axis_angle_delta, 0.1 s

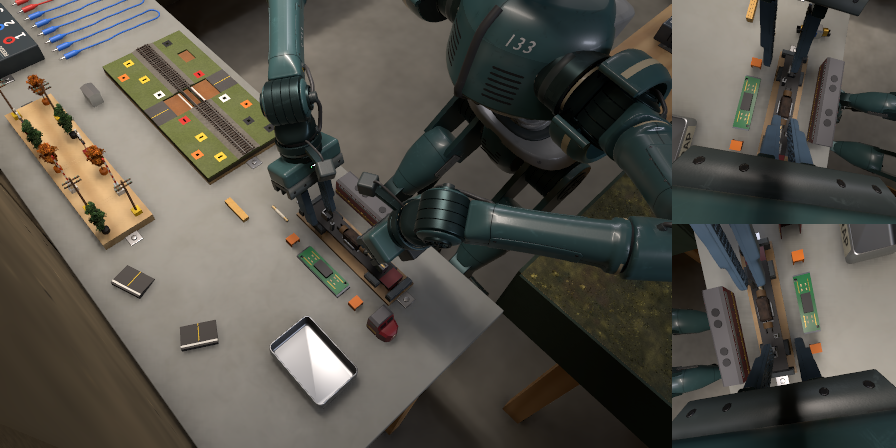R 490 62 68, -7 34 -94, 98 19 0, 30. L 452 154 79, 9 -49 -86, -98 -18 0, 11. Camera 745 473 789, -31 -44 -84, -85 53 4

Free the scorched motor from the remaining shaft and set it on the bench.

right position: -1.1 1.9 0.9; rotation: 0.97 0.23 0.00 10.0
left position: -0.2 1.1 -0.2; rotation: 0.98 0.19 0.00 9.5
